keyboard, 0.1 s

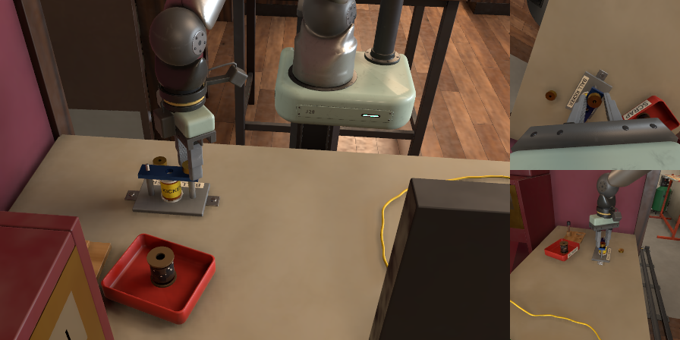R -102 522 655, 0 100 0, 51 0 -86, 32. Camera 601, 0 63 78, 100 -1 0

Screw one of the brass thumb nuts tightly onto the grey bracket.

> q13
